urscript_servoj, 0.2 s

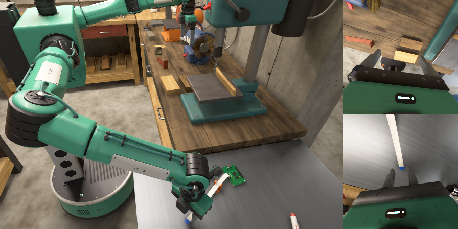R joints 29 98 -56 77 104 -66 -47, 369 -796 42, -1 0 -100, 43 -90 -1, 34. L joints 99 5 -81 62 -87 103 -122, 677 -35 292, 0 0 -100, 0 -100 0, 110. Torso joints 617. Camera 217 -1064 680, 26 73 -63, 94 -34 0
servoj([0.4982, 1.7178, -0.9708, 1.3426, 1.8187, -1.1580, -0.8238]) # right
rq_move(177) # right
servoj([1.7232, 0.0842, -1.4145, 1.0785, -1.5157, 1.7892, -2.1297]) # left
rq_move(0) # left
set_torso([0.617])

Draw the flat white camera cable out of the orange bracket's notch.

servoj([0.4926, 1.7202, -0.9802, 1.3526, 1.8147, -1.1338, -0.8189]) # right
